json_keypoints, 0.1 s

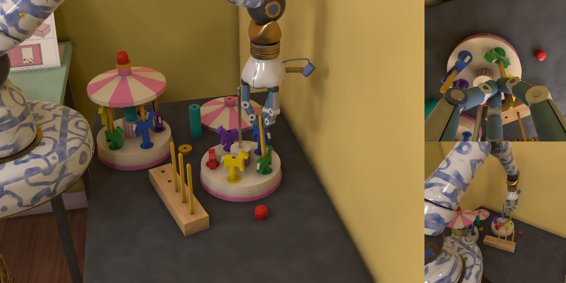R 596 9 169, -2 -1 -100, -68 -73 2, 0, tips 0 -4 147, 8 4 147, -8 4 149. Base. Camera 339 -945 759, 12 83 -55, 98 -18 -4
{"arm": {"points": [598.0, 10.5, 289.3, 602.6, 16.1, 169.1, 589.0, 1.4, 169.6], "thumb": [0.0, -4.2, 146.6], "index": [8.4, 4.5, 147.4], "middle": [-8.4, 3.7, 148.6]}, "base": [0.0, 0.0, 0.000]}

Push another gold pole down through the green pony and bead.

{"arm": {"points": [598.2, 10.6, 297.6, 602.7, 16.1, 177.4, 589.2, 1.5, 177.8], "thumb": [0.0, -0.5, 145.0], "index": [1.6, 1.4, 144.1], "middle": [0.6, 0.7, 143.6]}, "base": [-0.1, 0.0, 0.000]}
